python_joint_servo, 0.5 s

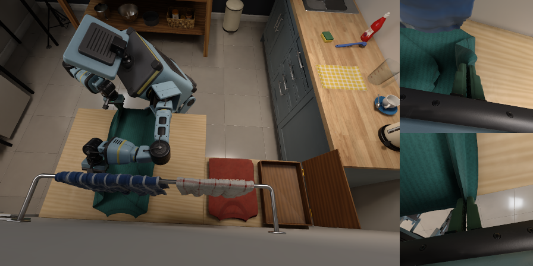R joints 123 6 -82 122 94 -97 62, 307 31 65, 0 0 -100, 81 -59 0, 4. L joints 141 64 -100 107 63 -88 93, 585 430 136, 46 38 -80, 75 -66 12, 4. Torso joints 318. Base. Camera 271 861 1131, -26 -33 -91, -83 56 4
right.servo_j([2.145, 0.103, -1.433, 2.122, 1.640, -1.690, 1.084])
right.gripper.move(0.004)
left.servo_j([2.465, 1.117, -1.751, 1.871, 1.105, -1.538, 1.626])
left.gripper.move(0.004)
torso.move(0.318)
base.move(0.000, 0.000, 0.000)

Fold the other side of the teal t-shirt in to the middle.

right.servo_j([2.139, 0.033, -1.447, 2.125, 1.629, -1.679, 1.155])
right.gripper.move(0.000)
left.servo_j([2.440, 1.488, -1.713, 2.123, 1.065, -1.404, 1.502])
left.gripper.move(0.006)
